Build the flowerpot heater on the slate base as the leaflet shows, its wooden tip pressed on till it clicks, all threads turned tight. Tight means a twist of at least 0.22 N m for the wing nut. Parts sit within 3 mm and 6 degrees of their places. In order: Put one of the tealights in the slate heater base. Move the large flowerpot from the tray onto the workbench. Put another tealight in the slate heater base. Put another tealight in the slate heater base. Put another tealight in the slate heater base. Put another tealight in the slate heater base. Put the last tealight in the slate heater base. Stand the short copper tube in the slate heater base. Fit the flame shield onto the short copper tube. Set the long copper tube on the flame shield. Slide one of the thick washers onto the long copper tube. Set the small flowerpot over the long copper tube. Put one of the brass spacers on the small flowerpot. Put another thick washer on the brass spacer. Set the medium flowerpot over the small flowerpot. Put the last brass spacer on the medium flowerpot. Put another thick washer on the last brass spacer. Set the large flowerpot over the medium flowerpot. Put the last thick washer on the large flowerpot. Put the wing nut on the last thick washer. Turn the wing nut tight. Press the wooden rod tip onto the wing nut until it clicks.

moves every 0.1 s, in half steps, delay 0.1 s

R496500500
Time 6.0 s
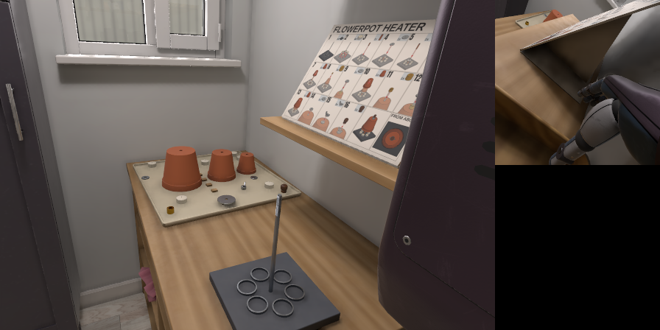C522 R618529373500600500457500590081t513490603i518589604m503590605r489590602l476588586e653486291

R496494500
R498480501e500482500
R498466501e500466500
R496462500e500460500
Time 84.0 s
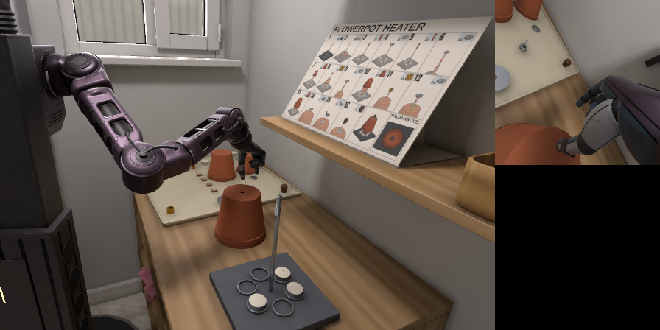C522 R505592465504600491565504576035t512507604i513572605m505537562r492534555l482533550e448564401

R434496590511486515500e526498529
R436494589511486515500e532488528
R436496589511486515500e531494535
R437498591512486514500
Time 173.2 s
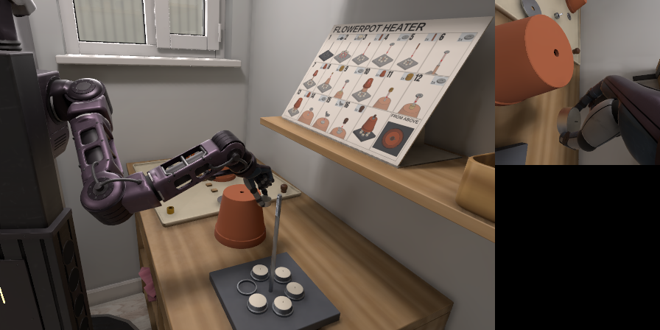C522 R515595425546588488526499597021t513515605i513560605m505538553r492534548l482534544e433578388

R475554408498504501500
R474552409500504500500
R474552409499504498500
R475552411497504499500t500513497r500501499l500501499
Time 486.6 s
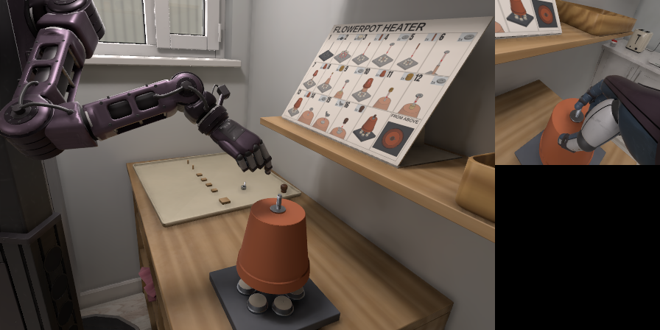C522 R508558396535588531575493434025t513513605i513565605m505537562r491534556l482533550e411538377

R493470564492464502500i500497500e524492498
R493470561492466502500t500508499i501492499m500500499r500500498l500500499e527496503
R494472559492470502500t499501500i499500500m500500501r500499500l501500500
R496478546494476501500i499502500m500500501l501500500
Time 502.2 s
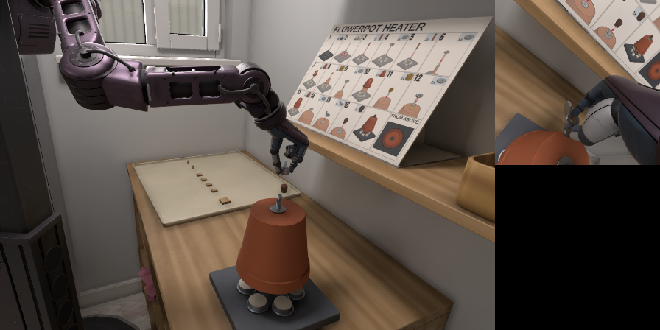C522 R524561397498600499594502533007t513525605i513552605m505538553r492536547l482535543e437516383

R503498480
R500498496499502498500
R497498502
hold
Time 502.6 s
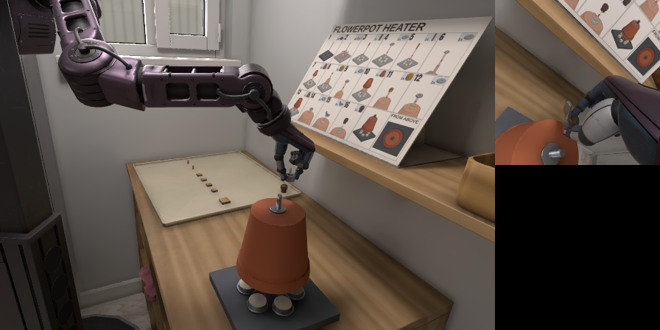C522 R525561391500600500595500532007t513525605i513552605m505538553r492536547l482535543e437515382

hold
R492500493499500498500
R483502482
R475502473500500496500e477514497
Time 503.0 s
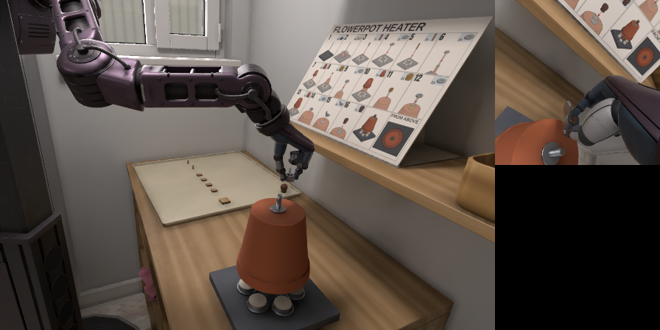C522 R524561390500600500595500531007t513525605i513552605m505538553r492536547l482535543e436515382

R471502468e474524503
R476510477
R488516491499500498500
R496512500
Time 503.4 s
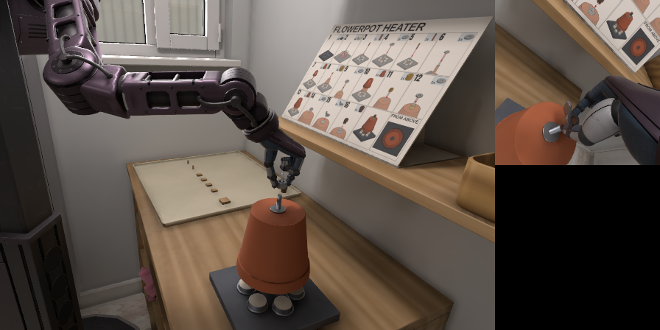C522 R520563384502600500595498531007t513525605i513552605m505538553r492536547l482535543e431519382

hold
hold
R497498502
Rt503516495
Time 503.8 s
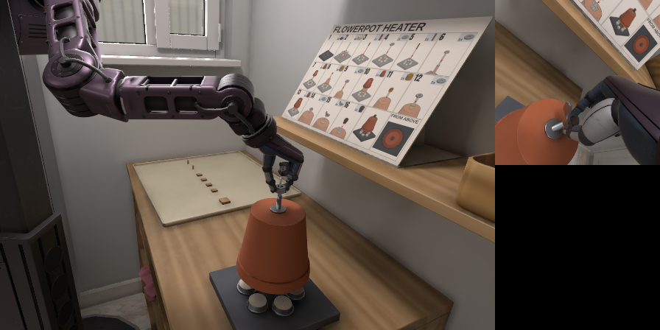C522 R519564384503600500595497531007t513525605i513552605m505538553r492536547l482535543e430519382

R498500501
R498504501
R499506503
R499508503
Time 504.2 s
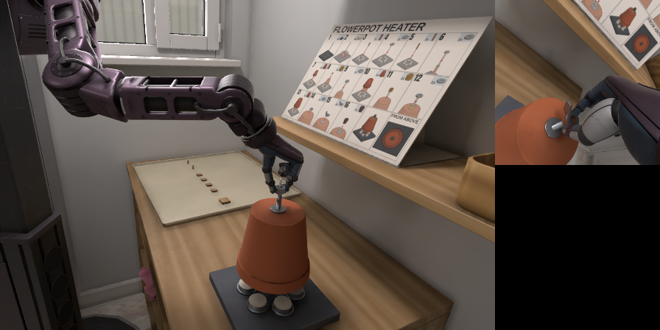C522 R519565384503600499595497531007t514525605i513552605m505538553r492536547l482535543e431520382

R499508503
R497510502
R497510502
R497510502
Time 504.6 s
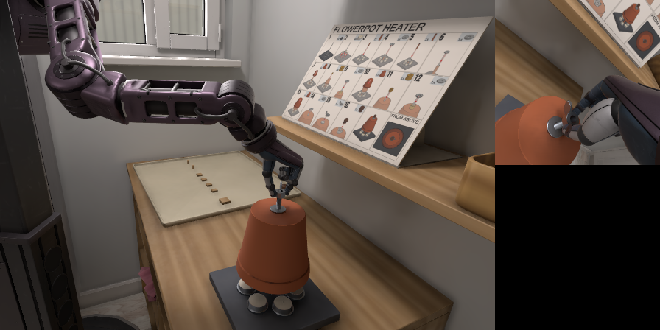C522 R520567384503600499595497531007t514525605i513552605m505538553r492536547l482535543e431520383

R498510504
R498510504
hold
hold
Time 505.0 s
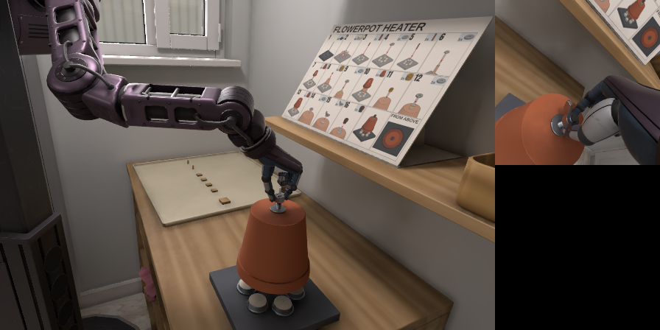C522 R519570384503600500595497531007t514525605i513552606m505538553r492536547l482535543e431521384

hold
hold
R498506501
R499512503
R498514504
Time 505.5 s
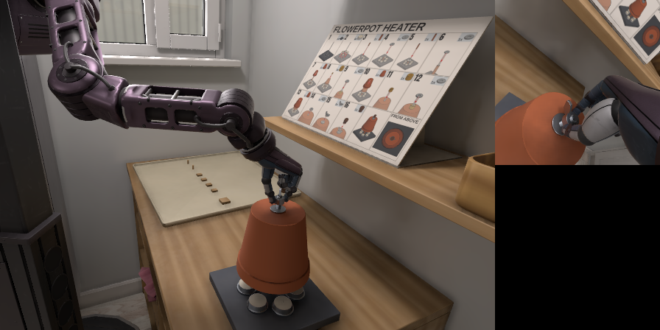C522 R519571384503600500595497531007t514525605i513552606m505538553r492536547l482535543e431521384

R498510504500502500500t500515495
R497506502500510500500
R499502503500516500500
R499502503500524500500
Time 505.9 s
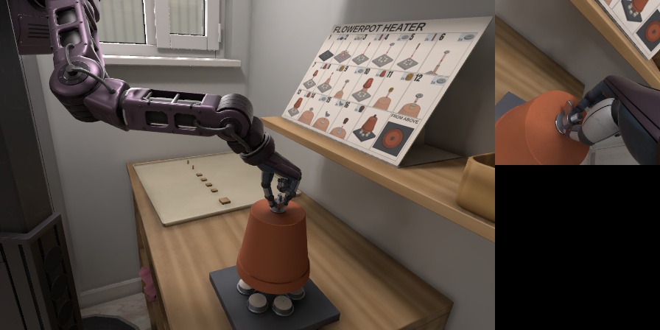C522 R519573384503600499596497527007t513526604i513552606m505538553r492536547l482535543e431522385

R498502501500530500500
R498502501500532500500
R498502501500530500500t504515495
R498502501499524498500
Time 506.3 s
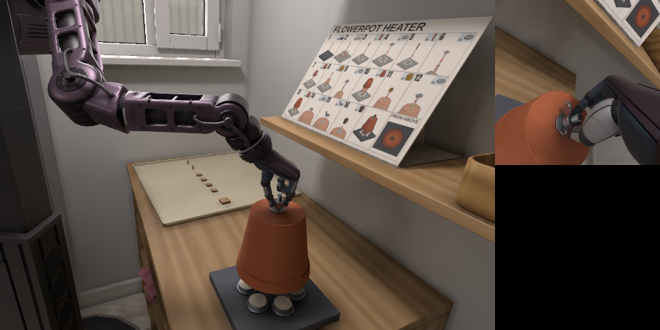C522 R519573384503600499600497507007t511525604i513552605m505538553r492536547l482535543e429525386

R498502501499518498500
R498500501500510500500
hold
hold
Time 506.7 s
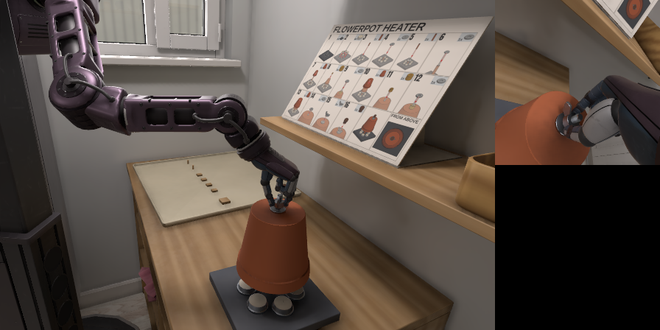C522 R520573384503600499600497497007t512525604i513551605m505538552r492536547l482535543e428527388

Rt503512497i501489496
Rt501504499i500496499
Rt500499500i500501500
Rt500497500i500503500
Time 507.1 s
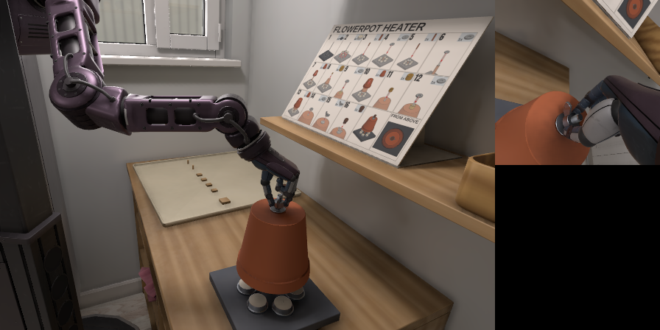C522 R520573384503600499600497497008t512524604i513552605m505538552r492536547l482535543e428527388

Rt500495500i500505500
R497500502t500483500i500518500m500499504r500498502l500500501
Rt501486500m500500505r500498505l500498504
Rt501491500m500500505r500500504l500499503
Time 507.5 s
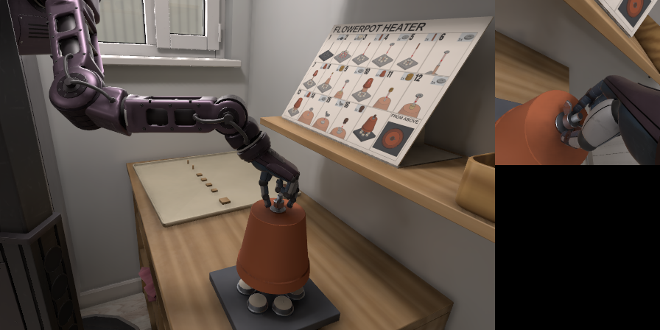C522 R519573384503600499600497497025t512513605i513564606m505537555r492535548l482535544e428527388

Ri500503500m500500505r500500503
Rm500499504l500500501
Rm500499503r500500502l500500501
Rr500500502l500500501
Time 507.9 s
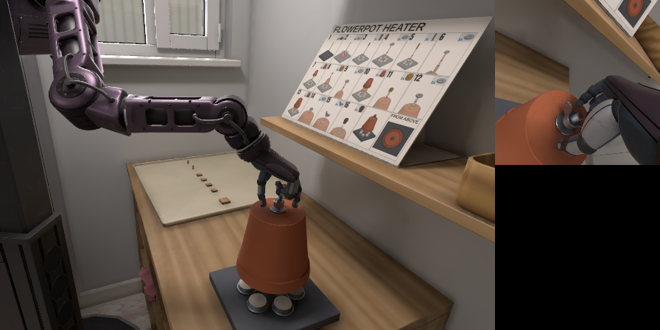C522 R519573384503600499600497497033t512508605i513571606m505537561r492534552l482533547e428527388

Rm500500501r500499503l501499503
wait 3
R497498499500498500500
R496492481500490504500
R494488465501482506500
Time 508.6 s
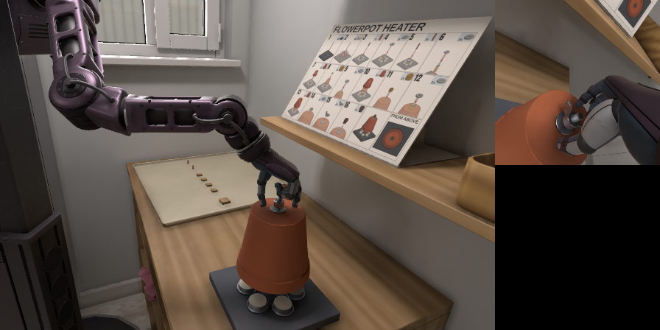C522 R519573384503600499600497497033t512508605i513571606m505537562r492533555l482532550e428527388

R483490462500484504500
R470494467500490500500
R459496480497494499500
R453498490496494498500
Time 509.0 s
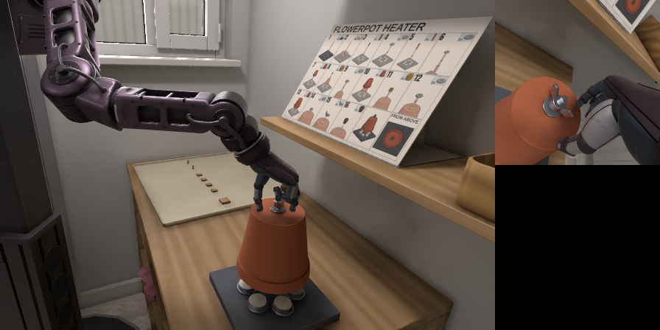C522 R516572376500600499600500508033t512508605i513571606m505537562r492533555l482532550e427522383

R454500503497492499500
R457500513499492498500
R461500524499494498500
R469500534497494499500
